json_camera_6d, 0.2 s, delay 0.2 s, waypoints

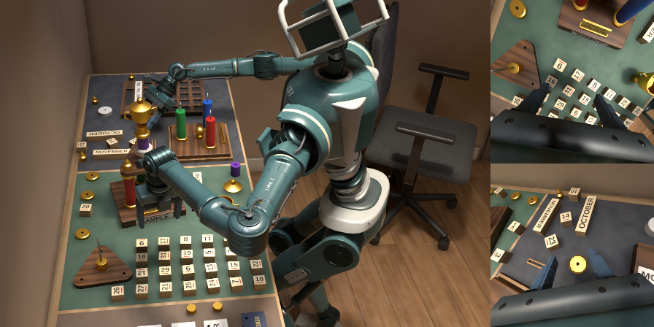R -349 -143 2071, -58 81 6, -62 -49 61, 58. L -224 142 1569, -10 71 70, 90 -23 36, 86. Base. Camera 1202, 4 -80 -60
{"right": {"position": [-0.349, -0.143, 2.071], "rotation": [-0.529, -0.317, -0.787, -0.621, -0.487, 0.614], "gripper": 0.058}, "left": {"position": [-0.224, 0.142, 1.569], "rotation": [-0.419, -0.666, 0.617, 0.903, -0.230, 0.363], "gripper": 0.086}, "base": [0.000, 0.000, 0.000]}

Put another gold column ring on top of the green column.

{"right": {"position": [-0.349, -0.143, 2.072], "rotation": [-0.538, -0.314, -0.782, -0.615, -0.489, 0.619], "gripper": 0.058}, "left": {"position": [-0.224, 0.142, 1.570], "rotation": [-0.422, -0.663, 0.619, 0.901, -0.230, 0.367], "gripper": 0.086}, "base": [0.000, 0.000, 0.000]}
